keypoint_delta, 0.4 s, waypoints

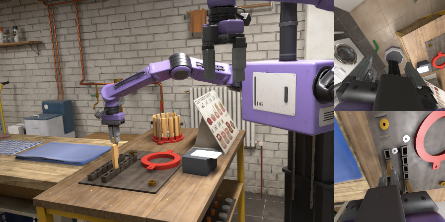R -258 371 1326, 0 100 -1, 93 0 -37, 11. L 131 58 721, 0 100 0, -49 0 87, 94. Base. Camera 494, -1 19 98, 100 6 0

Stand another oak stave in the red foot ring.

R500440500510500496490500504 L500500499 B500500500
